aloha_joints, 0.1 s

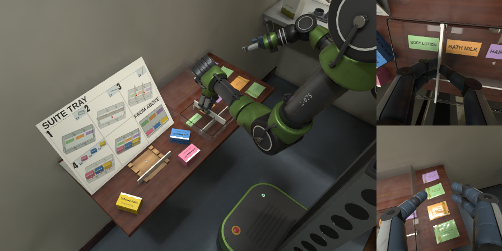R joints 14 -21 117 51 -61 55, 502 -241 201, 75 -13 -64, -17 -99 0, 44, tips 0 -31 145, 12 30 147, -12 30 147. L joints -18 7 81 32 -79 105, 481 46 57, -1 13 -99, 0 -99 -13, 0, tips 0 6 144, 12 -8 146, -12 -8 146. Torso joints 817. Base. Camera 56 664 895, 40 -47 -79, -74 -67 2
[-0.319, 0.122, 1.406, 0.552, -1.373, 1.825, 0.00, 0.000, 0.006, 0.144, 0.012, -0.008, 0.146, -0.012, -0.008, 0.146, 0.245, -0.359, 2.043, 0.893, -1.073, 0.968, 0.35, 0.000, -0.031, 0.145, 0.012, 0.030, 0.147, -0.012, 0.030, 0.147, 0.817, 0.000, 0.000, 0.000]

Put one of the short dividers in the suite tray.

[-0.321, 0.118, 1.387, 0.553, -1.345, 1.809, 0.00, 0.000, -0.019, 0.129, 0.012, 0.013, 0.135, -0.012, 0.014, 0.135, 0.245, -0.359, 2.043, 0.893, -1.073, 0.969, 0.34, 0.000, -0.031, 0.145, 0.012, 0.030, 0.147, -0.012, 0.029, 0.147, 0.817, 0.000, 0.000, 0.000]
